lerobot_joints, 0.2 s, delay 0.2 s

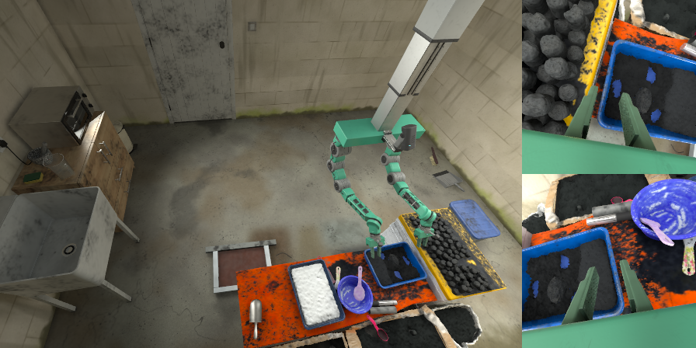R joints -7 8 41 58 16 -74 -153, 707 -172 647, 71 0 -71, 1 -100 0, 36. L joints -6 15 46 47 23 -90 -148, 699 182 654, 54 0 -84, 1 -100 0, 36. Torso joints 77. Base. Camera 1057 -1126 2209, -59 17 -79, 20 98 6
{"right_j1.pos": -6.7, "right_j2.pos": 8.1, "right_j3.pos": 41.1, "right_j4.pos": 58.2, "right_j5.pos": 15.5, "right_j6.pos": -73.8, "right_j7.pos": -152.6, "right_grip.pos": 35, "left_j1.pos": -5.5, "left_j2.pos": 15.1, "left_j3.pos": 45.5, "left_j4.pos": 47.5, "left_j5.pos": 23.2, "left_j6.pos": -89.9, "left_j7.pos": -147.6, "left_grip.pos": 35, "t1.pos": 76.7, "forward.pos": 0.0, "left.pos": 0.0, "turn_left.pos": 0.0}

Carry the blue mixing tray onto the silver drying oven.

{"right_j1.pos": -6.7, "right_j2.pos": 8.4, "right_j3.pos": 41.3, "right_j4.pos": 58.8, "right_j5.pos": 16.0, "right_j6.pos": -75.0, "right_j7.pos": -152.2, "right_grip.pos": 35, "left_j1.pos": -5.5, "left_j2.pos": 15.4, "left_j3.pos": 46.1, "left_j4.pos": 47.5, "left_j5.pos": 23.6, "left_j6.pos": -91.0, "left_j7.pos": -147.2, "left_grip.pos": 35, "t1.pos": 35.3, "forward.pos": 0.0, "left.pos": -0.1, "turn_left.pos": 0.0}
